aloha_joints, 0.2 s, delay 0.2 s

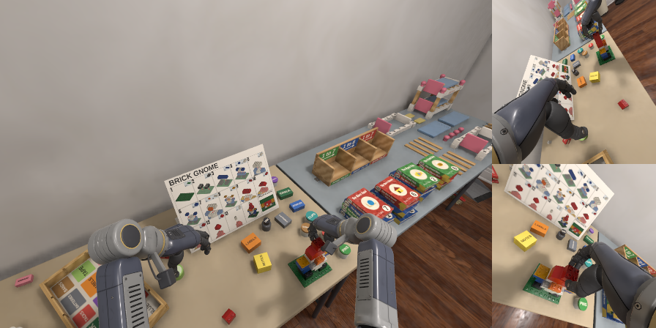R joints 19 13 9 86 26 -73 -48, 493 -307 166, 1 2 -100, 95 31 2, 26, tips 14 25 124, 23 66 125, 6 67 125, -10 42 56, -22 42 51. L joints -50 20 52 106 14 -97 -51, 440 79 265, 0 0 -100, -62 79 0, 75, tips 15 -2 124, 24 -92 125, 6 -92 125, -10 -41 66, -21 -40 59. Torso joints 742. Base. Camera 117 -14 853, 75 -12 -65, -15 -99 0
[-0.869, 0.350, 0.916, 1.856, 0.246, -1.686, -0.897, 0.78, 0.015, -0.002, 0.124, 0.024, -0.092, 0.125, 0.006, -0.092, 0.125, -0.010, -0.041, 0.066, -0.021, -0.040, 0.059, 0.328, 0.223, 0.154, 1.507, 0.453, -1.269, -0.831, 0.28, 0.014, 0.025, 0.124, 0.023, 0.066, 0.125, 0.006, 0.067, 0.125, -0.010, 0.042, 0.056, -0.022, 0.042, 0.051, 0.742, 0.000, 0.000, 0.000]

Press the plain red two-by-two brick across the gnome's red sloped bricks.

[-0.870, 0.350, 0.916, 1.856, 0.246, -1.686, -0.897, 0.78, 0.015, -0.002, 0.124, 0.024, -0.091, 0.125, 0.006, -0.092, 0.125, -0.010, -0.041, 0.066, -0.021, -0.040, 0.059, 0.325, 0.216, 0.154, 1.510, 0.449, -1.261, -0.820, 0.12, 0.017, 0.043, 0.120, 0.023, 0.057, 0.123, 0.006, 0.060, 0.122, -0.010, 0.042, 0.056, -0.021, 0.041, 0.052, 0.742, 0.000, 0.000, 0.000]
